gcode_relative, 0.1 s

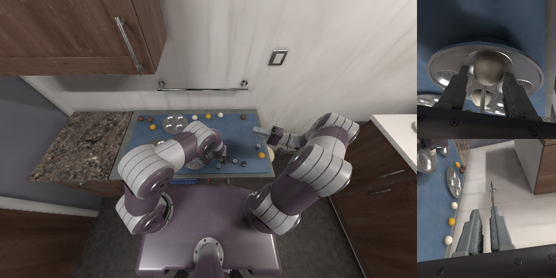R 432 -239 1152, 39 92 -7, 2 7 100, 16. L 380 41 945, 26 42 -87, -84 54 0, 50. Base. Head 0 57. Camera 12 -2 1732, 54 0 -84, 0 -100 0

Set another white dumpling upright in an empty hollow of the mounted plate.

T2 G91 G1 X-1.0 Y-1.0 Z12.2
